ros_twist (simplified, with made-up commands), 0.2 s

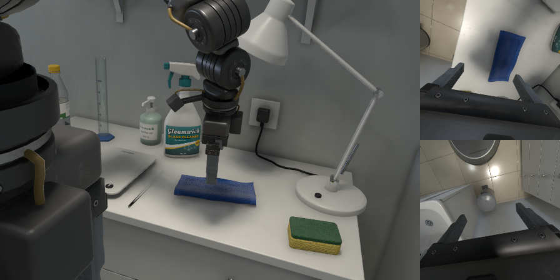R 487 59 1050, 0 0 -100, 0 100 0, 110. L 441 596 925, -4 18 -98, -18 97 18, 110. Camera 608 -25 1237, -26 89 -39, 95 31 8

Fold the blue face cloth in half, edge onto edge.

finished: true
